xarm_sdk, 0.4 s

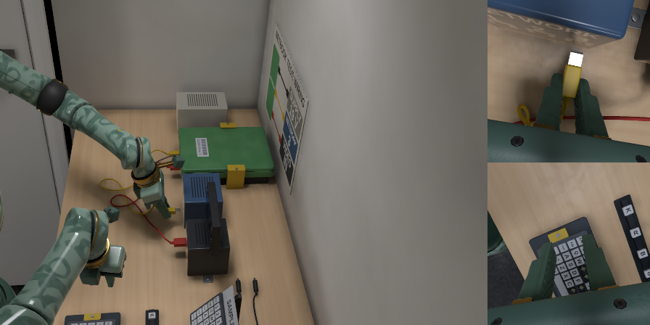R 352 -194 149, 6 24 -97, 96 -28 -1, 29. L 520 80 51, 34 -4 -94, -10 -99 0, 14. Base. Camera 398 -927 1064, 23 74 -64, 97 -23 8
right.set_servo_cartesian([352.1, -194.3, 148.6, -179.4, -14.6, 73.4])
right.set_gripper_position(222)
left.set_servo_cartesian([519.6, 80.1, 51.4, 179.8, -19.9, -5.7])
left.set_gripper_position(106)
base.move(0.0, 0.0, 0.0)

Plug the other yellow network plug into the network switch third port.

right.set_servo_cartesian([352.0, -194.2, 148.6, -179.4, -14.6, 73.4])
left.set_servo_cartesian([522.2, 80.3, 50.4, 179.8, -20.0, -5.7])
left.set_gripper_position(0)
